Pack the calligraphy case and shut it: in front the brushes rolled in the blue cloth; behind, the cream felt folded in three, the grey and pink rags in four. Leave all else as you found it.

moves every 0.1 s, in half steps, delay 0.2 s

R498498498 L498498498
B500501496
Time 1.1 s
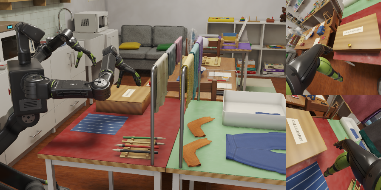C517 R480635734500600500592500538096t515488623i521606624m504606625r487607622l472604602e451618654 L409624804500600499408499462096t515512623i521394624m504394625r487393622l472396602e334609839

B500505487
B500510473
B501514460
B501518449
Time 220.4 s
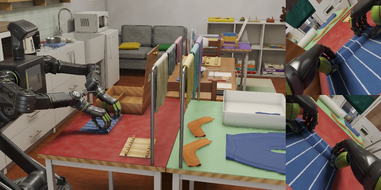C517 R448680688522597504598478502021t516531623i521565625m504569625r487564622l473566609e371623622 L456681724518597487413522544024t516469623i521431625m504429625r487432622l473430609e417636818

Rt499501500l500497500 Li500503500r500502500
Rt499500500r500498500 Lm500502500l500501500
Rt499499500m500499500r500498500l499498500 Ll500501500
Rt500498501 Lt500499500r500501500l500502500
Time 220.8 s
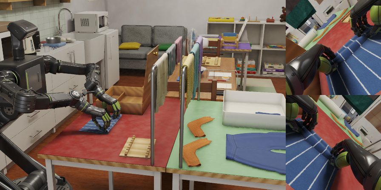C517 R448679688523597503597477503016t516534623i521564625m504566625r487562622l473563609e371623622 L455681724518597487413522544020t516467622i521434625m504431625r487435622l472432609e417636818

Rt500498501l500499500 Lt500501501
Rl500499500 Lt500502501i500499500r500501500
Rr500499500l500499500 Lt500502501r500501500
Rt500499500 Lt500502501r500501500l500501500
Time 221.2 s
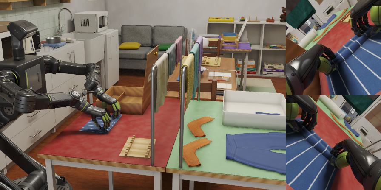C517 R448679688523597503597477503018t515532624i521564625m504566625r487560622l472562609e371623622 L455681724518597487413522544019t516467623i521434625m504432624r487436622l472434609e417636818

hold
R496504499500500502500
R494502501501500506500t500499500i499500500r500502500l500502500 L496498501503498505500t500502500i500498501m500500501r500499500l500498500
R491502503502498511500t500495500i500504500m500503500r500508500l500508500 L494496501503498509500t500506500i500496501m500498501r500494500l500493500
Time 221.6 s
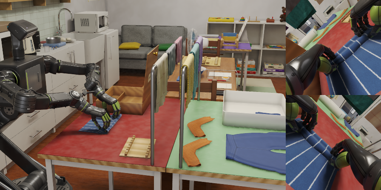C517 R448679688522597503597477503019t515531624i521564625m504565625r487559622l472561609e371623622 L455681724518597487413522544022t516470624i521434625m504432624r487437622l472435609e417636818

R491502503504498511500t500493500i500507500m500505500r500510500l500510500 L492496501502500511500t499508500i500495500m500497500r500491500l500491500
R489500502502500511500m500505500r500510500l500510500 L492498501502500511500t500507500i500495500m499496500r500492500l500492500
R489498502500500510500t500494500i500507500m500507501r500508500l500507500 L490498500503500509500t500505500i500496500m499495500r500494500l500495500
R489498504503500509500t500495500m500508501r500508500l500506500 L488496502503500509500t500505500i500496500m500494501r500496500l500496500
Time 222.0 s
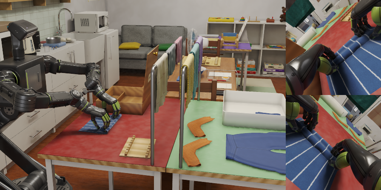C517 R446680688515599506599485503030t515524624i521570625m504569624r487568622l472571609e371621622 L454681725512599489412515544033t515477624i521429625m504429625r487428622l472427609e418634818

R487498504503500509500m500506501r500507500 L488496502501500508500t500503500m500495501l500497500
R485496504501500508500t500496500i500502500m500506500r500507499l500503500 L488496502501500506500t500503500i500497500m500495501r500497500l500497500
R485496504501500506500m500504500l500502500 L485498504501500506500
R485496504501500504500t500497500i500502500r500502500l500503500 L485498504501500506500t500503500i500498500m500496500r500498500l500498500
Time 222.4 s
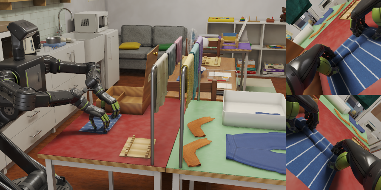C517 R444680689510599507599490503041t515520624i521575625m504576625r487576622l473577609e371620622 L452680725507599490411510544042t515481624i521425625m504424625r487425622l472423609e418633817

R485496504501500504500m500499500r500499501l500502500 L485496504501500506500t500502500
R483496505501500504500t500498500i500502500m500499500r500499501l500502500e500490498 L485496504501500504500t500502500i500498500m500498500r500498500l500498500
R483496505501500504500 L485496504502500502500i500499500m500501500
R485498504501500504500t500498500i500501500m500501500l500501500 L483496503502500502500i500499500
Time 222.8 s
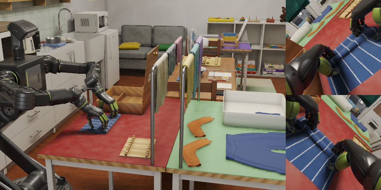C517 R441679689506600508600494503046t515517624i521577625m504578625r487579622l473580609e371619622 L449680726502600491410506544048t515484624i521423625m504419625r487422622l472420609e418633818

R485498504i500501500l500501500 L485498504m500502500
R485496504500500502500 L488498502500500502500
R487496504 L488498502
R489496502 L485498504500500502500
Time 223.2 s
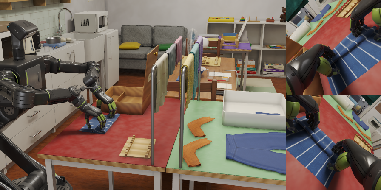C517 R437679690503600508600497502049t515515624i521579625m504579625r487579622l473581609e370618621 L445680726501600492410504544048t515484624i521422625m504421625r487421622l472419609e418633818

R489498502 L487498504
R489498502500500502500 L489498502
R491498503
L498500502
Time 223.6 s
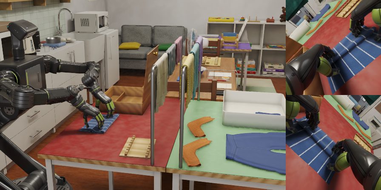C517 R435679691502600508600497502049t515515624i521579625m504579625r487579622l473581609e370618621 L443679727500600492410504544048t515484624i521422625m504421625r487421622l472419609e418633819

Lm501500500
Ri500499500
hold
hold
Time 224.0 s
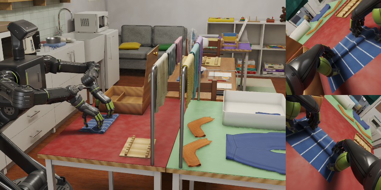C517 R435679691502600508600498502049t515515624i521579625m504579625r487579622l473581609e370618621 L443679727500600492410504544048t515484624i521422625m504422625r487421622l472419609e418633819

hold
hold
Lm499499500
hold
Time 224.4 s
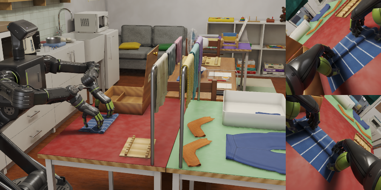C517 R435679691502600508600498502049t515515624i521579625m504579625r487579622l473581609e370618621 L443680727500600492410504544048t515484624i521422625m505422625r487421622l472419609e418633819

hold
Ri499499500 Lm500499501
hold
hold
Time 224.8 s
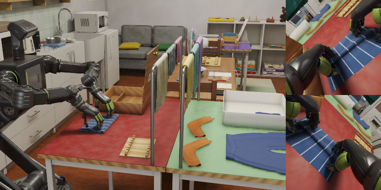C517 R435679691502600508600498502049t515515624i521579625m504579625r487579622l473581609e370618621 L443680727500600492410504544048t515484624i521422625m504421625r487421622l472419609e418633819

hold
hold
Ri501500500
hold
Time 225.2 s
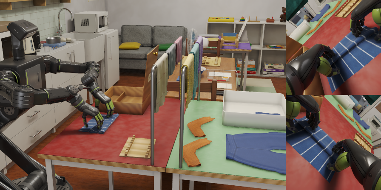C517 R435679691502600508600498502049t515515624i520578625m504579625r487579622l473581609e370618621 L443679727500600492410504544048t515484624i521422625m504421625r487421622l472419609e418633819

hold
hold
hold
hold
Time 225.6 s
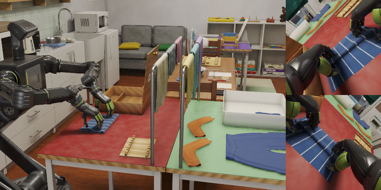C517 R435679691502600508600498502049t515515624i521579625m504579625r487579622l473581609e370618621 L443679727500600492410504544048t515484624i521422625m504421625r487421622l472419609e418633819

hold
Lm500501500
hold
hold
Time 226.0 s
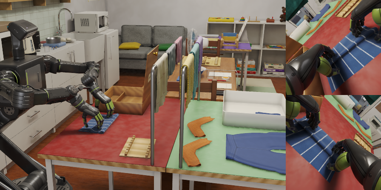C517 R435679691502600508600498502049t515515624i521579625m504579625r487579622l473581609e370618621 L443679727500600492410504544048t515484624i521422625m504421625r487421622l472419609e418633819

Lm500499500
hold
hold
hold
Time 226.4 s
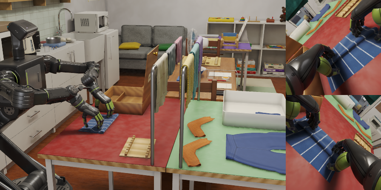C517 R435679691502600508600498502049t515515624i521579625m504579625r487579622l473581609e370618621 L443680727500600492410504544048t515484624i521422625m504422625r487421622l472419609e418633819

Ri500499501
Lm500499501
hold
hold
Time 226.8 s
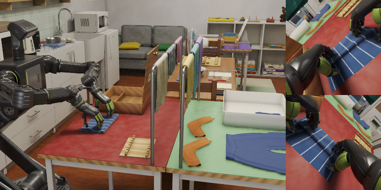C517 R435679691502600508600498502049t515515624i521579626m504579625r487579622l473581609e370618621 L443680727500600492410504544048t515484624i521422625m504422625r487421622l472419609e418633819

hold
Ri500500499
hold
hold
